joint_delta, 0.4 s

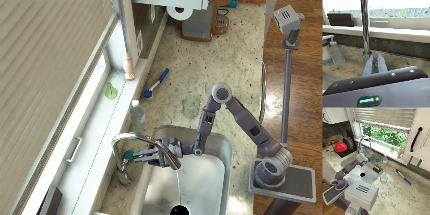R joints 33 54 54 131 -3 -65 -56, 655 69 138, 94 31 -17, 34 -90 25, 12. Camera 372 629 1288, 17 -58 -80, -97 -23 -4

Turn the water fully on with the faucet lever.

R496526491512476451485488
